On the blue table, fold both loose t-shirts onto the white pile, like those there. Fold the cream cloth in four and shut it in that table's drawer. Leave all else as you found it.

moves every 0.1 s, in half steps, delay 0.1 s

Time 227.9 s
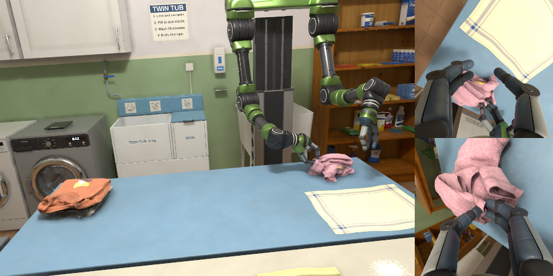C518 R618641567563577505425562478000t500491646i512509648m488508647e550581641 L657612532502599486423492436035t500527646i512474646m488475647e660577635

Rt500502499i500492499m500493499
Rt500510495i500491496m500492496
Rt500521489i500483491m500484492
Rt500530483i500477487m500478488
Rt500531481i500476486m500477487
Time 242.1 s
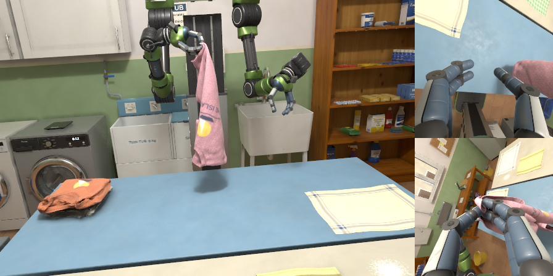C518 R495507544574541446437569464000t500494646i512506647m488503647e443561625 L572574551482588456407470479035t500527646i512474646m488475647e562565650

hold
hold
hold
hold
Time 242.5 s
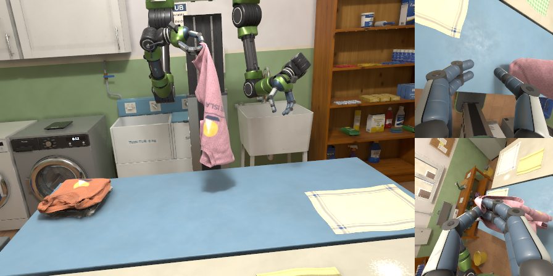C518 R495507543574541446437569464000t500494646i512506647m488503647e443561625 L572574551481588456407470479035t500527646i512474646m488475647e562565650

hold
hold
hold
hold
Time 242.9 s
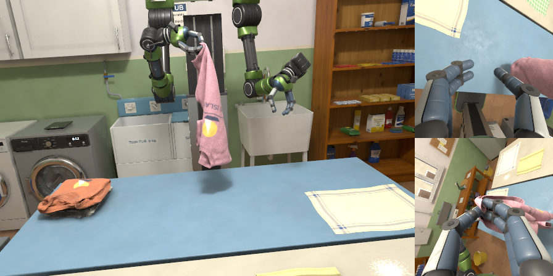C518 R495507543574541446437569464000t500494646i512506647m488503647e443561625 L572574551482588456407470479035t500527646i512474646m488475647e562565650

hold
hold
hold
hold
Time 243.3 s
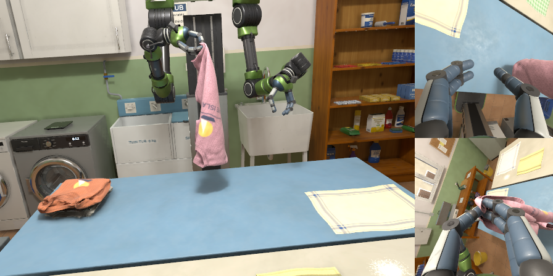C518 R495507543574541446437569464000t500494646i512506647m488503647e443561625 L572574551482588456407470479035t500527646i512474646m488475647e562565650

hold
hold
hold
hold
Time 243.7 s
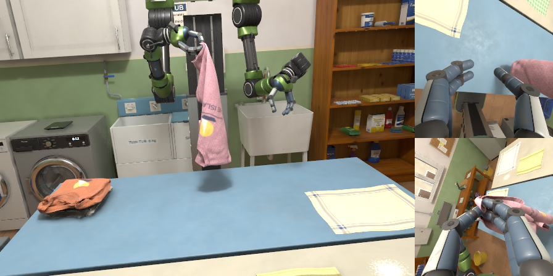C518 R495507543574541446437569464000t500494646i512506647m488503647e443561625 L572574551482588456407470479035t500527646i512474646m488475647e562565650

hold
hold
hold
hold
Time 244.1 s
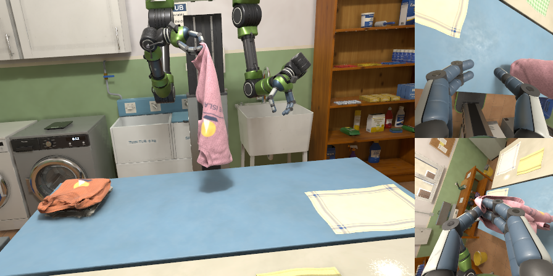C518 R495507543574541446437569464000t500494646i512506647m488503647e443561625 L572574551482588456407470479035t500527646i512474646m488475647e562565650

hold
hold
hold
hold
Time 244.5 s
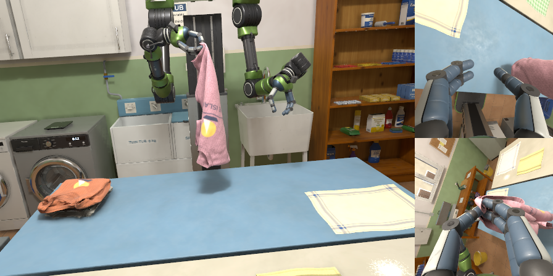C518 R495507543574541446437569464000t500494646i512506647m488503647e443561625 L572574551482588456407470479035t500527646i512474646m488475647e562565650

hold
hold
hold
hold
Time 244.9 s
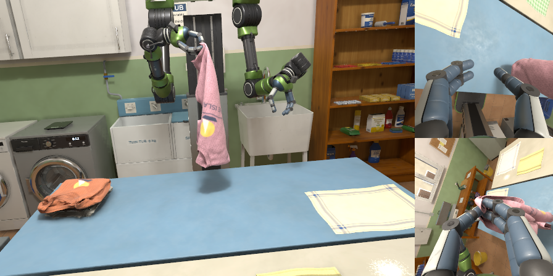C518 R495507543574541446437569464000t500494646i512506647m488503647e443561625 L572574551482588456407470479035t500527646i512474646m488475647e562565650

hold
hold
hold
hold
hold
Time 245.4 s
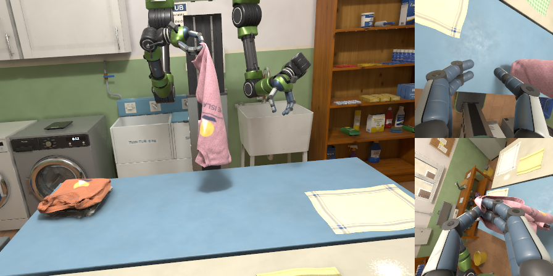C518 R495507543574541446437569464000t500494646i512506647m488503647e443561625 L572574551482588456407470479035t500527646i512474646m488475647e562565650

hold
hold
hold
hold
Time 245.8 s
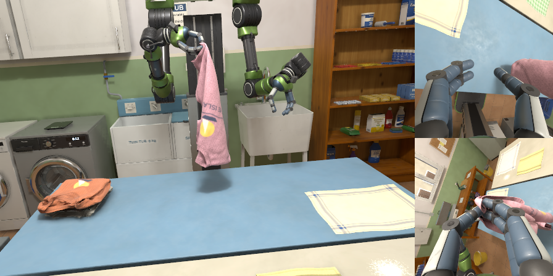C518 R495507543574541446437569464000t500494646i512506647m488503647e443561625 L572574551482588456407470479035t500527646i512474646m488475647e562565650

hold
hold
hold
hold
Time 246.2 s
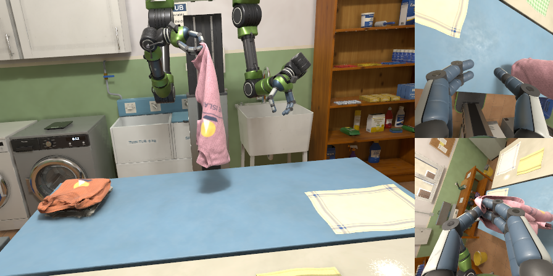C518 R495507543574541446437569464000t500494646i512506647m488503647e443561625 L572574551482588456407470479035t500527646i512474646m488475647e562565650

hold
hold
hold
hold
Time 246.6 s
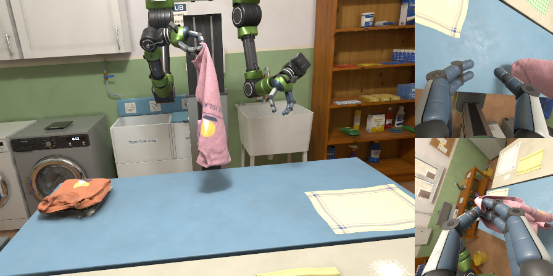C518 R495507543574541446437569464000t500494646i512506647m488503647e443561625 L572574551482588456407470479035t500527646i512474646m488475647e562565650

hold
hold
hold
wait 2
R498498502500504500500 L493498511498502498500t500503500i500497500m500497500
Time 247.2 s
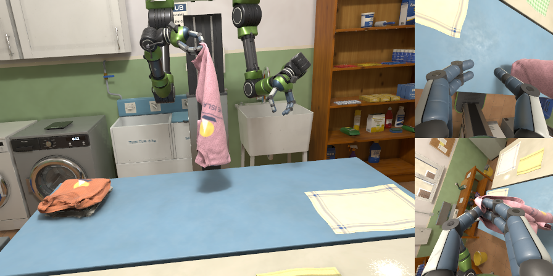C518 R495507543574541446437569464000t500494646i512506647m488503647e443561625 L572574551482588456407470479035t500527646i512474646m488475647e562565650

R496498500500508500500 L484496523494504495500t500511500i500488500m500488500
R494498497500514500500 L472496537491508493500t500517500i500483500m500483500
R492498495500520500500 L463494547489510493500
R491498493498524500500 L459494554487512491500
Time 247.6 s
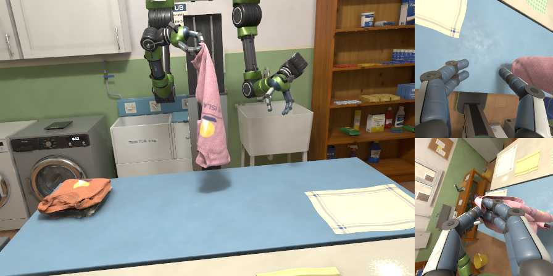C518 R494507543570541442434569469000t500494646i512506647m488503647e443561626 L569574555483586453405472483063t500541646i512461647m488461647e559566655

R491498493498526500500 L456494556487512491500
R491498491498526500500 L454494556487512491500
R491498491500526500500 L455494554487512491500
R491498491500526500500 L453494552487512491500
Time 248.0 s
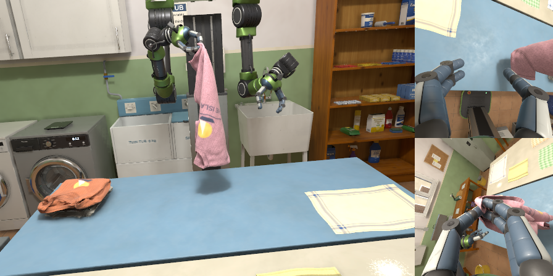C518 R492507541561541432430568478000t500494646i512506647m488503647e444562630 L562573564484584448403476492069t500544646i512458646m488458647e554567665

R491498493500526500500 L453494550487512491500
R491498493500526498500 L453494550485512490500
R491498493498526498500 L451494548485514490500
R491498493498524500500 L451494546485514490500
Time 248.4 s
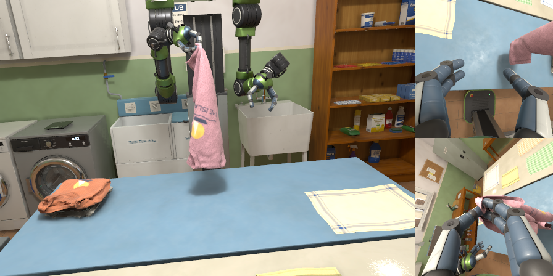C518 R491507539551541424428569488000t500494645i512506647m488503647e445563633 L554572571485580442402481500069t500544646i512458646m488458647e549566676

R491498493498524500500 L452494542487512491500
R491498493500526500500 L452494540487512489500
R491498493500526500500 L450494537487512489500
R490498495500526500500 L451494533485512490500
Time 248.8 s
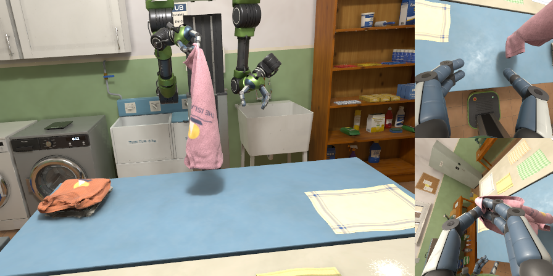C518 R489507537540541418427569498000t500494645i512506647m488503647e447564635 L547571577486577437401488508069t500544646i512458646m488458647e546564686

R490498495498526500500 L449494531485514490500
R488498495498526500500 L449494527485514490500
R490498495500526500500 L450494523487512491500
R490498495500526500500 L448494519487512491500
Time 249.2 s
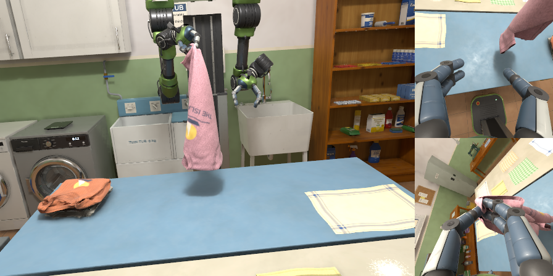C518 R487507535528540413428569508000t500494645i512506647m488503647e448564637 L539570581485572432401494515069t500544646i512458646m488458647e547561695

R490498495500524500500 L448494515487512491500
R490498495498524500500 L447494511485510492500
R490498497498526500500 L447494509486508497500
R490498497498526500500 L445494509486506501500
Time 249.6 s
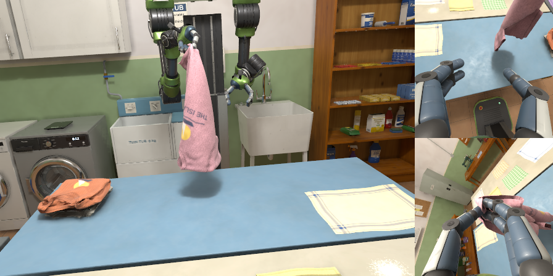C518 R485507534516540410430569518000t500494645i512506647m488503647e449564638 L530569583485568428402500521069t500544646i512458646m488458647e552560701

R488498499500526500500 L445494507486504503500
R488498497500526500500 L445494507486502503500
R488498497500526500500 L445494507485502505500
R488498497500526500500 L443494507487502505500
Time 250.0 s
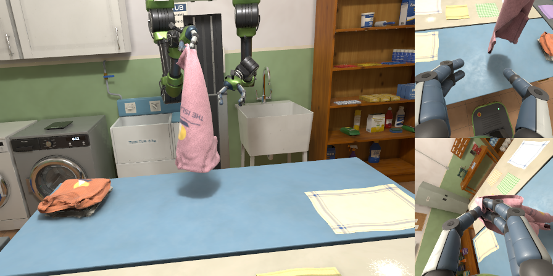C518 R483507533503541409433569528000t500494645i512506647m488503647e451564638 L521568583483562423403500522069t500544646i512458646m488458647e558558704

R490498497498526500500 L443494507487502505500
R490498497498526500500 L443494505488502503500
R488498497500526500500 L443494505486502503500
R488498497500524500500 L441494504485502505500
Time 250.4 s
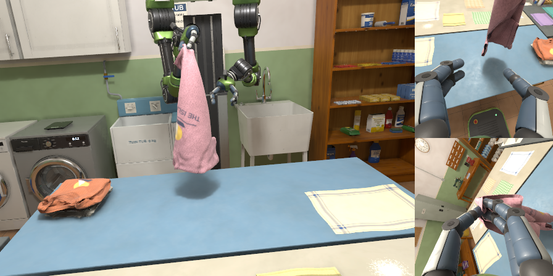C518 R481507532490540409438569537000t500494645i512506647m488503647e453564638 L512568584481556420403500523069t500544646i512458646m488458647e566557704

R486498497500524500500 L441494504485502505500
R486498497500526500500 L439494504485504505500
R486498497500526500500 L440494502486504503500
R488498497500526500500 L440496500488502503500
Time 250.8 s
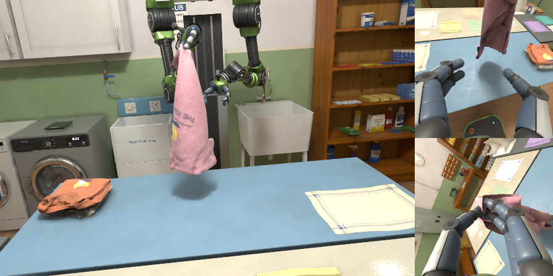C518 R479507531478541411443569546000t500494645i512506647m488503647e455563636 L503567584479549416403500525069t500544646i512458646m488458647e573558700

R486498499498526500500 L440496500488502503500
R488498499498526500500 L440494500487502505500
R486496499498526500500 L438494500485502505500
R486498499500524500500 L438492500485502505500
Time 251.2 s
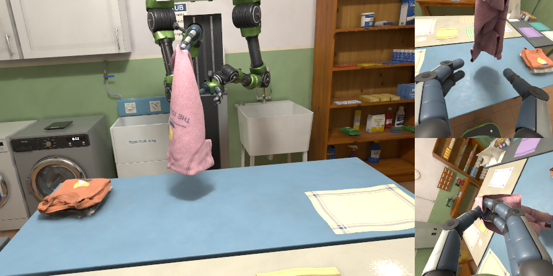C518 R477507530466540415450569553000t500494645i512506647m488503647e458563634 L494566583477543413403500525069t500544646i512458646m488458647e576560693

R486498499500524500500 L438494498486502503500
R500498504500500500500 L500498502500500500500
R504498504 L518502504
hold
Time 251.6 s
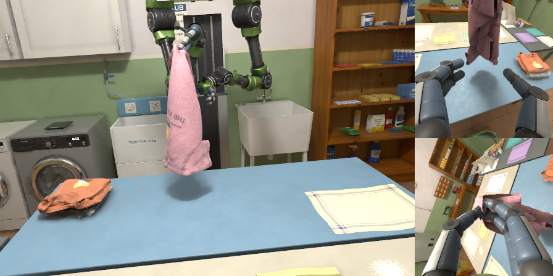C518 R476507530462541417453569556000t500495645i512506647m488503647e459562633 L490566582477540411403500525069t500544646i512458646m488458647e576560691

hold
hold
hold
hold
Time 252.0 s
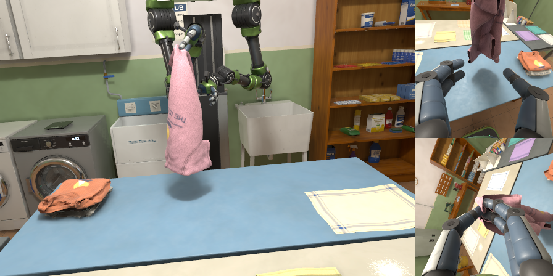C518 R476507530463541416452569555000t500495645i512506647m488503647e459562633 L491566583477541412403500525069t500544646i512458646m488458647e576560691

hold
hold
hold
hold
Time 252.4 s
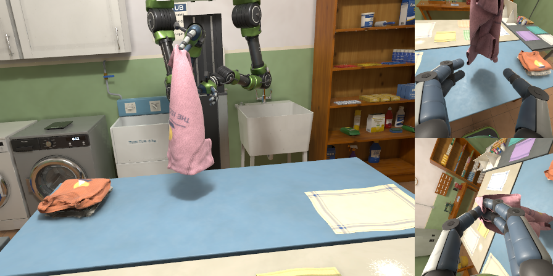C518 R476507530463541416452569555000t500495645i512506647m488503647e459562633 L491566583477541412403500525069t500544646i512458646m488458647e576560691

hold
hold
hold
hold
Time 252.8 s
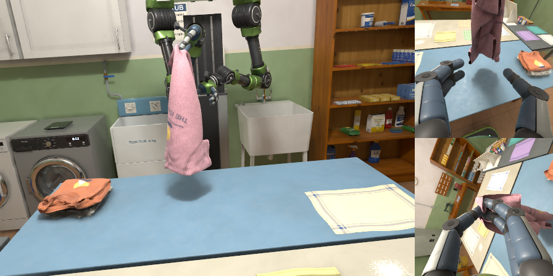C518 R476507530463541416452569555000t500495645i512506647m488503647e459562633 L491566583477541412403500525069t500544646i512458646m488458647e576560691

hold
hold
hold
hold
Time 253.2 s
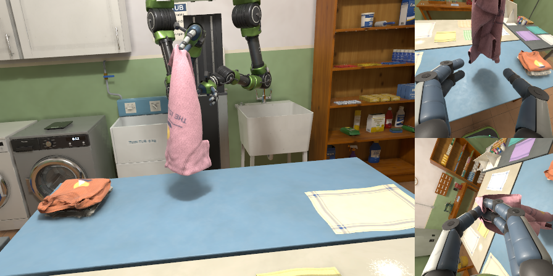C518 R476507530463541416452569555000t500495645i512506647m488503647e459562633 L491566583477541412403500525069t500544646i512458646m488458647e576560691

hold
hold
hold
hold
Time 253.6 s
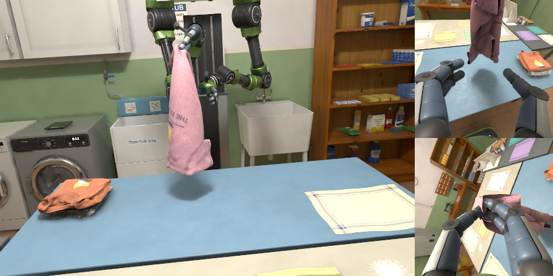C518 R476507530463541416452569555000t500495645i512506647m488503647e459562633 L491566583477541412403500525069t500544646i512458646m488458647e576560691

hold
hold
hold
hold
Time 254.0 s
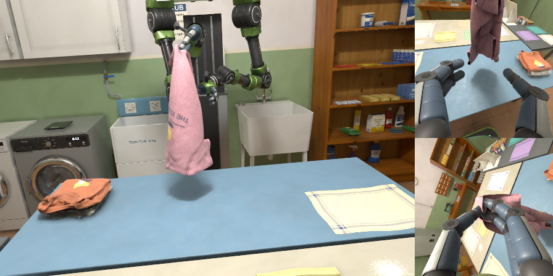C518 R476507530463541416452569555000t500495645i512506647m488503647e459562633 L491566583477541412403500525069t500544646i512458646m488458647e576560691

hold
hold
hold
hold
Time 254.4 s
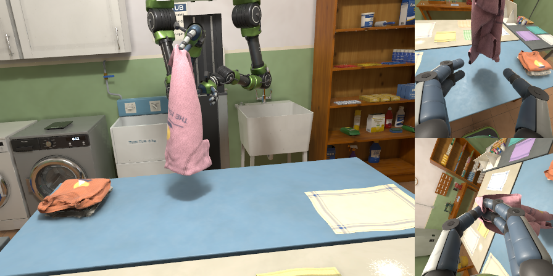C518 R476507530463541416452569555000t500495645i512506647m488503647e459562633 L491566583477541412403500525069t500544646i512458646m488458647e576560691

hold
hold
hold
hold
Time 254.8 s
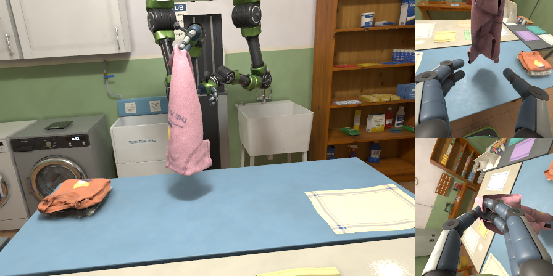C518 R476507530463541416452569555000t500495645i512506647m488503647e459562633 L491566583477541412403500525069t500544646i512458646m488458647e576560691

hold
hold
hold
hold
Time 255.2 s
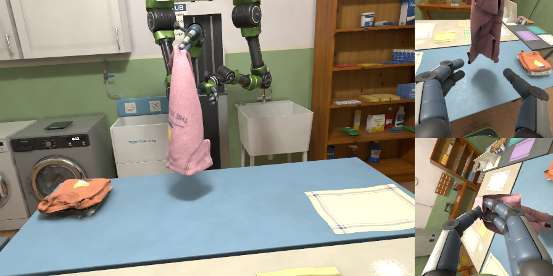C518 R476507530463541416452569555000t500495645i512506647m488503647e459562633 L491566583477541412403500525069t500544646i512458646m488458647e576560691

hold
hold
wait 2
L516500506502500500500t500497499i500504500m500503500
L533500507504500498500t500489500i500512500m500512500
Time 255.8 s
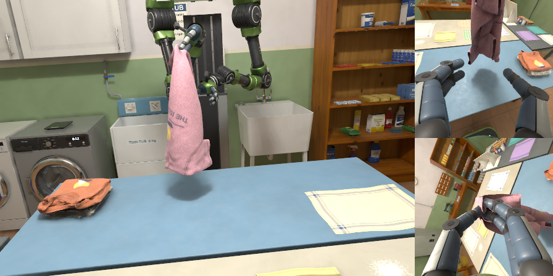C518 R476507530463541416452569555000t500495645i512506647m488503647e459562633 L491566583477541412403500525069t500544646i512458646m488458647e576560692

L560502508510498497500t500488500i500512500
L580502508513498495500t500488500i500511500m500512500
L592504507517498496500t500493498i500505499m500505499
L598502506517498496500t500497500i500502500m500503500
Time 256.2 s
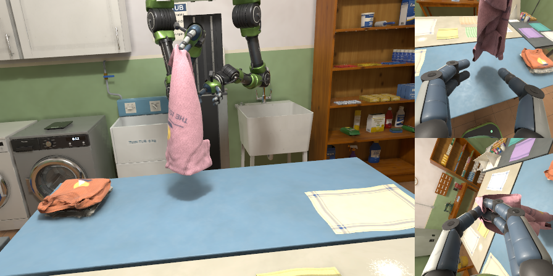C518 R476507530463541416452569555000t500495645i512506647m488503647e459562633 L501566584478546414403500525045t500532646i512469646m488470647e574557700

L598504504517498496500t500493498i500505499m500505499
L598504504517496496500t500486497i500511498m500511498
L598506502517496496500t500497500i500502500m500502500
L599506500517496496500t500505502i500498501m500497501
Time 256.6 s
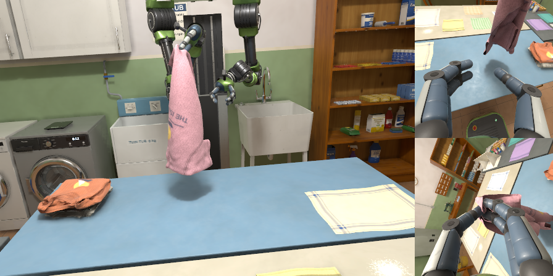C518 R476507530463541416452569555000t500495645i512506647m488503647e459562633 L517568584480555419403500523028t500522643i512476645m488477645e561556708

L601508498517498496500
L601508498518496496500
L601510494522492502500t500502500m500499500
L599510490523488508500
